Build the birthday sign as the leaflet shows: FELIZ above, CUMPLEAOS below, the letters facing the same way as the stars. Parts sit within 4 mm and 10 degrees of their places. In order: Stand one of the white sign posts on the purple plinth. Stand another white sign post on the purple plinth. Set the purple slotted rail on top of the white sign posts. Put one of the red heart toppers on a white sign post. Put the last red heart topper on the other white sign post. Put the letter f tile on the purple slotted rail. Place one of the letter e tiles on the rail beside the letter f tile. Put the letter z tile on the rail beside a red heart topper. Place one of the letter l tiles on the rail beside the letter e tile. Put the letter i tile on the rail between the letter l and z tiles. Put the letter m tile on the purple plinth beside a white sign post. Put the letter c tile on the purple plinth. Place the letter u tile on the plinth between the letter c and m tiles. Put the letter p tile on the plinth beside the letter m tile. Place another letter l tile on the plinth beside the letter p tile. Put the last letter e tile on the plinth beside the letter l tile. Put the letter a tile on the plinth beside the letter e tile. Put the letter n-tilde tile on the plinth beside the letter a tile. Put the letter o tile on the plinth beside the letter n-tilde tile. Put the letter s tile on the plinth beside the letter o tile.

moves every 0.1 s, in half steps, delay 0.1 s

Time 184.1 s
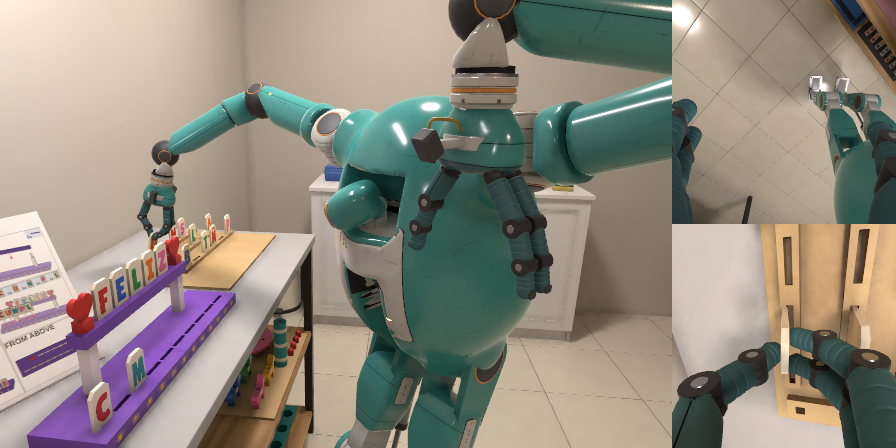C516 R370598576476597503596524488002t500491645i512511646m488509646e450505582 L533540365500600500445500583126t500575645i512426647m488426647e606496357

R505460493
R508450472
R518444447
R528448427
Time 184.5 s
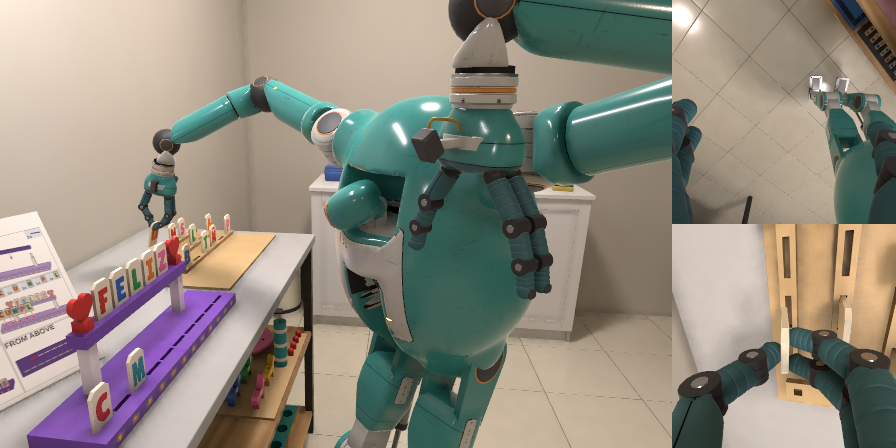C516 R372588572476597503596524488002t500491645i512510646m488509647e454501584 L533540365500600500445500583126t500575645i512426647m488426647e606496357

R533456413
R533464405500502500500
R533468403
R533470403500500500500
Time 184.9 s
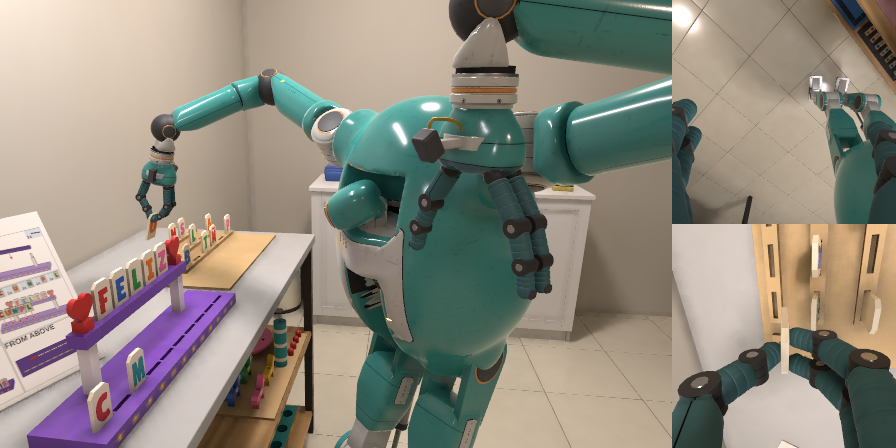C516 R379579553475597503596525487002t500491645i512510646m488509647e456498584 L533540365500600500445500583126t500575645i512426647m488426647e606496357

R533470403
R533468403500500502500
R535468401
R535470401
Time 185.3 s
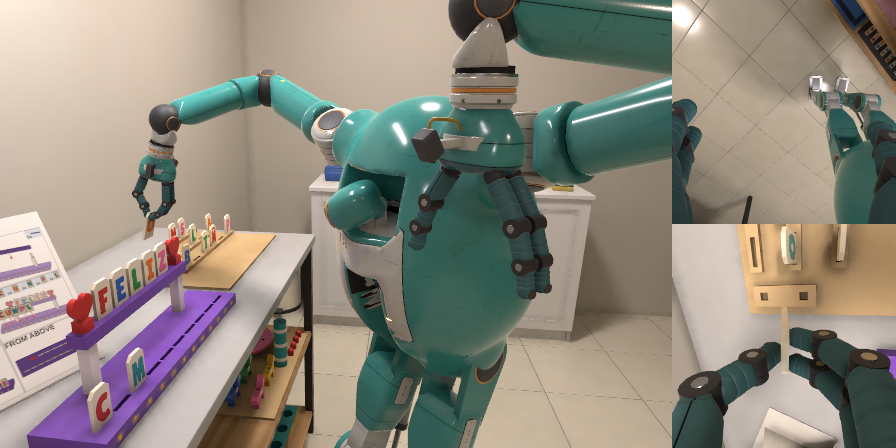C516 R387572532474596504596526488002t500491645i512510646m488509647e452500581 L533540365500600500445500583126t500575645i512426647m488426647e606496357

R535470403500500500500e459514470
R533470403
R533466401t500507498i500493497
R535472403500500500500
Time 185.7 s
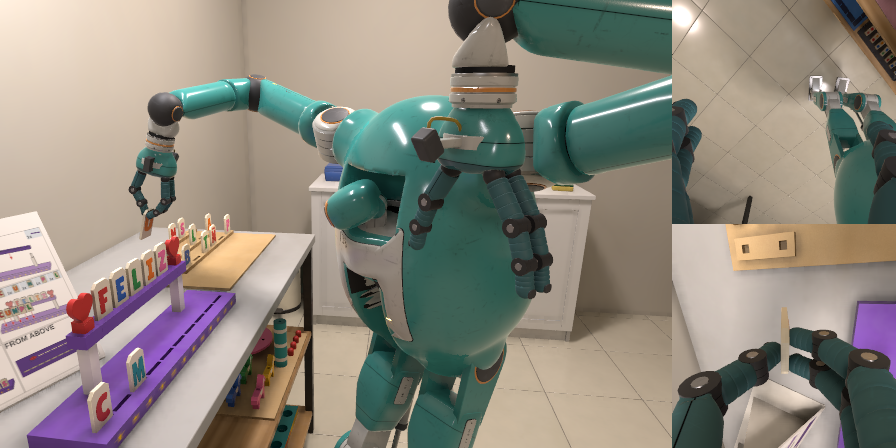C516 R394565510474596504596527488002t500491645i512510646m488509647e442503573 L533540365500600500445500583126t500575645i512426647m488426647e606496357

R535470403
R535470401
R535470403500500500500e451504420
R535468403
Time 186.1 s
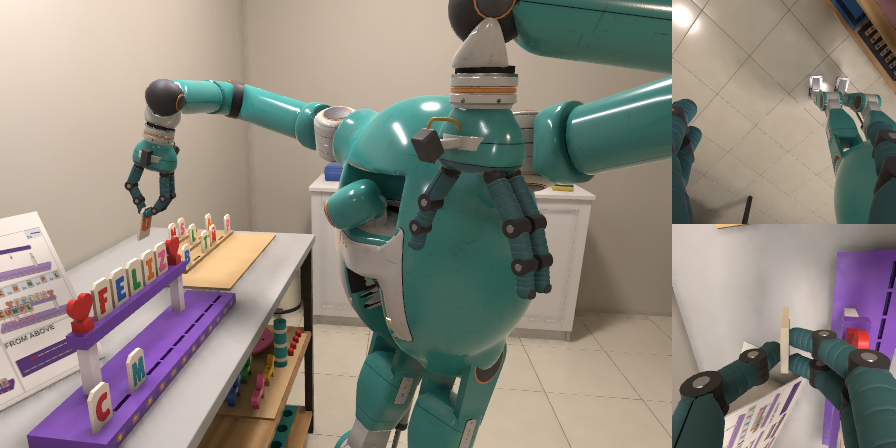C516 R402559489473596504595527488002t500491645i512510646m488509647e430506558 L533540365500600500445500583126t500575645i512426647m488426647e606496357

R535468401500500502500
R535468401
R535470403
R535470403e484486401
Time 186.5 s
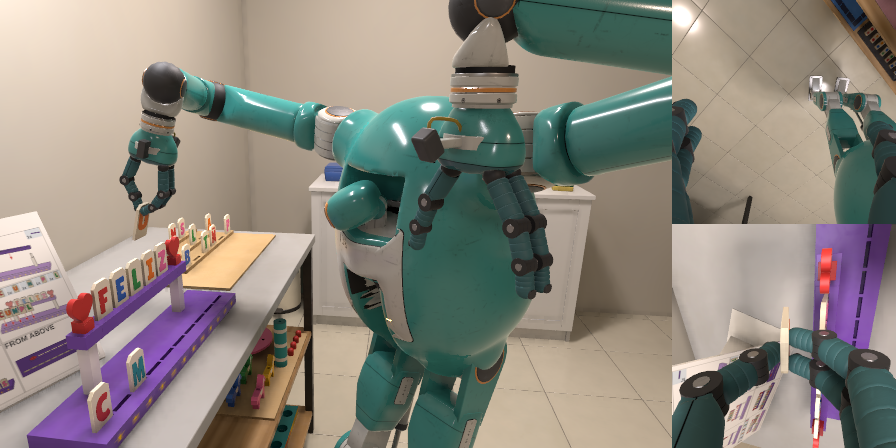C516 R410551465472596504595528488002t500491645i512510646m488509647e423506537 L533540365500600500445500583126t500575645i512426647m488426647e606496357

R535470403e496466401
R535468401498500502500e506460401
R535468403e515456403
R535470403e521460404
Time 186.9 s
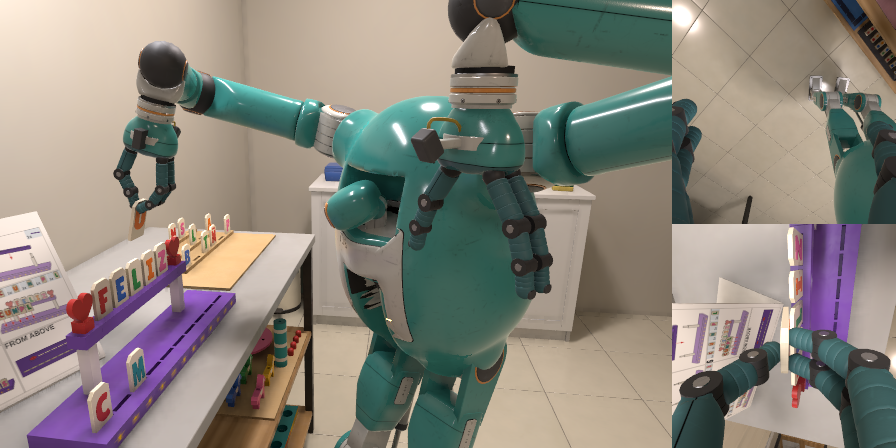C516 R417544444471596504595529487002t500491645i512510646m488509647e424498515 L533540365500600500445500583126t500575645i512426647m488426647e606496358

R535472403e524470401
R535470403e535464405
R535470403500498502500e544468405
R533482403e546484405
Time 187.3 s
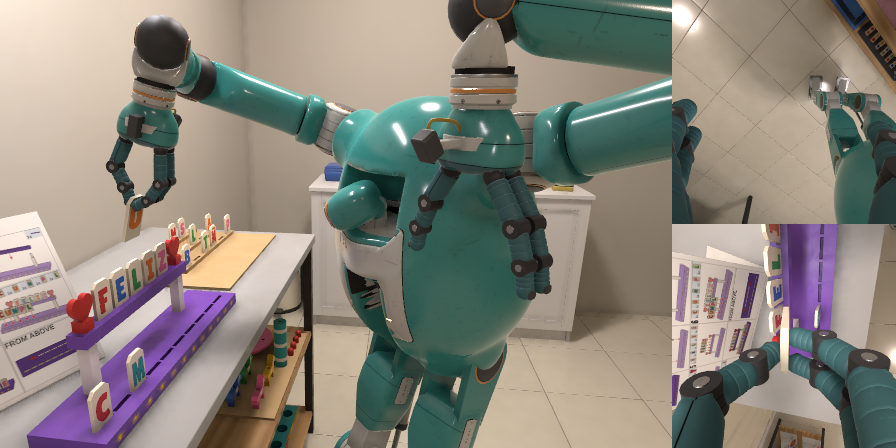C516 R424539425471596504595529487002t500491645i512510646m488509647e431490493 L533540365500600500445500583126t500575645i512426647m488426647e606496358

R529508406e542506407
R517546423498500502500e528526429
R504578448e511540455
R493600475e494550479
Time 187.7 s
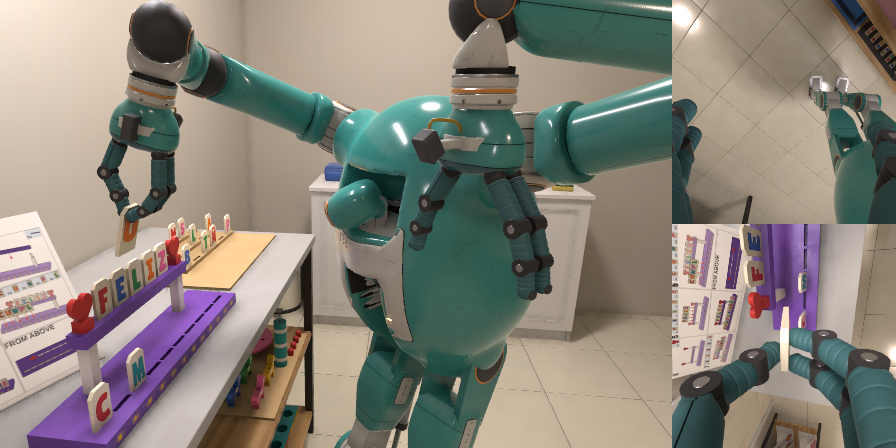C516 R429544407470595505594531488002t500491645i512510646m488509647e437495478 L533540365500600500445500583126t500575645i512426647m488426647e606496357

R486604493
R484606501498500502500
R484606503
R484606503
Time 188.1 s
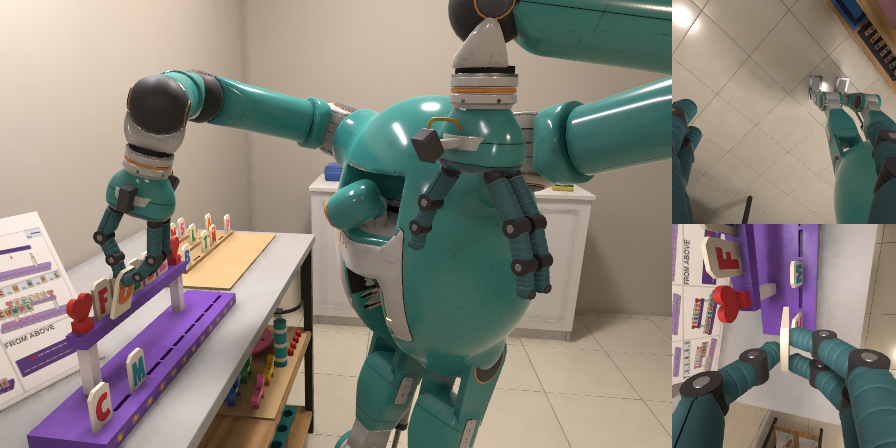C516 R426569405469595504594532488002t500491646i512510646m488509647e434507477 L533540365500600500445500583126t500575645i512426647m488426647e606496358

R484606503
R484598501500500502500
R486584501
R492564502
